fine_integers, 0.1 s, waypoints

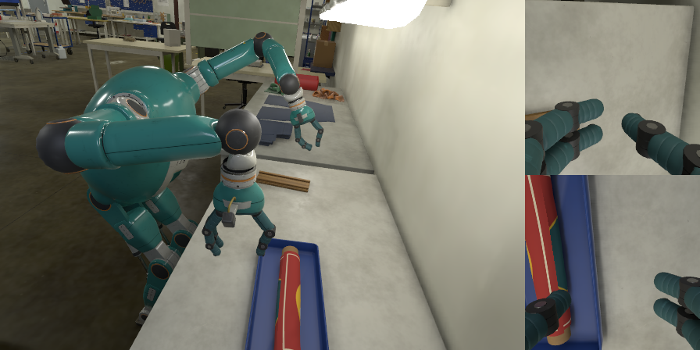R 486 -511 154, 5 0 -100, -99 -10 -5, 66, tips 0 -42 145, 12 41 147, -12 41 146. L 597 118 141, 49 -4 -87, 87 -6 50, 14, tips 0 16 146, 12 -15 147, -12 -15 147. Base. Camera 588 -943 554, -14 87 -47, 98 20 8
48571,-51078,15364,-23058,20818,-513,6623,0,-4222,14539,1152,4111,14663,-1151,4112,14642,59712,11831,14081,19867,18547,4861,1432,0,1615,14584,1152,-1527,14677,-1151,-1527,14694,0,0,0

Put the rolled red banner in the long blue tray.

done
